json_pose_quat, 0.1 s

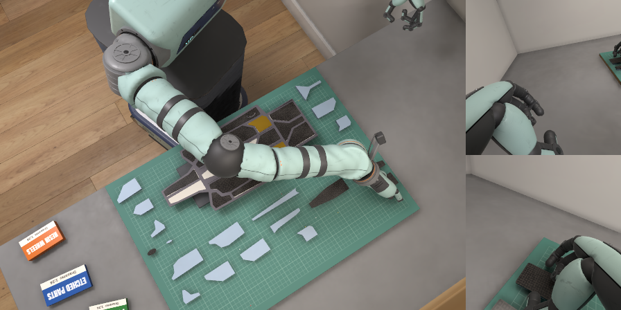R 766 -11 18, 14 48 -87, 96 -29 0, 26, tips 13 13 90, 13 66 92, 5 37 62. L 545 302 134, 5 -50 -86, -99 -11 0, 15, tips 14 -20 90, 14 -59 92, 6 -37 62. Base. Camera 584 -419 1016, -17 21 -96, 78 62 0
{"right": {"position": [0.766, -0.011, 0.018], "rotation": [0.154, -0.777, -0.575, -0.207], "gripper": 0.026, "thumb": [0.013, 0.013, 0.090], "index": [0.013, 0.066, 0.092], "middle": [0.005, 0.037, 0.062]}, "left": {"position": [0.545, 0.302, 0.134], "rotation": [0.175, 0.719, -0.644, 0.193], "gripper": 0.015, "thumb": [0.014, -0.020, 0.090], "index": [0.014, -0.059, 0.092], "middle": [0.006, -0.037, 0.062]}, "base": [0.000, 0.000, 0.000]}

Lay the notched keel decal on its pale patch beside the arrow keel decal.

{"right": {"position": [0.766, -0.011, 0.019], "gripper": 0.025, "thumb": [0.013, 0.015, 0.090], "index": [0.013, 0.064, 0.091]}, "left": {"position": [0.544, 0.302, 0.134], "index": [0.014, -0.058, 0.092]}}
